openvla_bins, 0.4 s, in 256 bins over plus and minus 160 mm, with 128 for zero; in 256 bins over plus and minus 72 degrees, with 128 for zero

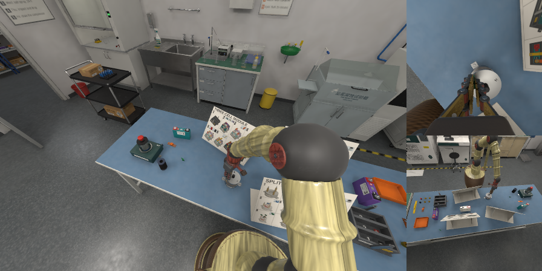R 160 255 862, 1 66 75, 76 -49 42, 3. Base. Camera 922, 0 -66 -75

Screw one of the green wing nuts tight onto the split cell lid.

128 127 128 129 184 192 0 128 128 128
